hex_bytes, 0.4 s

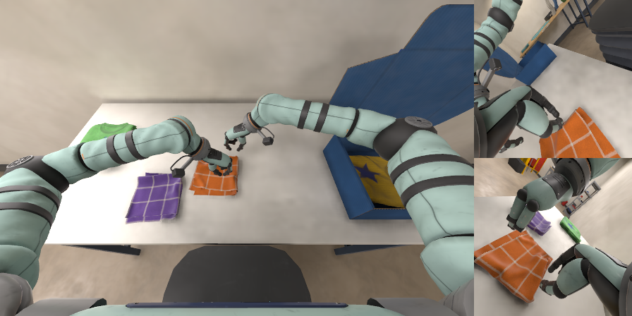R -10 451 361, -4 100 0, -100 -4 8, 9, tips 13 24 104, 13 54 105, 5 37 62. L -47 451 256, 0 100 0, -100 0 -7, 0, tips 13 -32 102, 14 -46 102, 6 -37 61. Base. Head 0 48. Camera 567, 0 82 58, 100 0 0

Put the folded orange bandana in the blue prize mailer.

75C7B59CD82D80177AD368008008008008008008008008007A06B89C77D9803892D587F287F8297EE7838287F580181C800800800800800
